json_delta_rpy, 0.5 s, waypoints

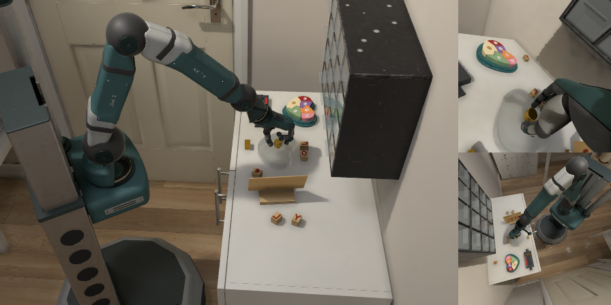R 554 -112 847, 2 6 -100, 94 -33 0, 20, tips 15 22 124, 16 71 125, 6 43 74. Base. Camera -44 -1013 1855, 31 65 -70, 89 -45 -2

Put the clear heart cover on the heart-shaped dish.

{"arm": {"position": {"x": 0.2, "y": 0.5, "z": -0.6}, "grip": 0.09, "thumb": {"thumb_x": 0.1, "thumb_y": 6.0, "thumb_z": 0.1}, "index": {"index_x": 0.1, "index_y": -6.8, "index_z": 0.1}, "middle": {"middle_x": 0.2, "middle_y": 0.1, "middle_z": -0.6}}, "base": {"forward": 0.2, "left": 0.0, "turn_left": 0.1}}
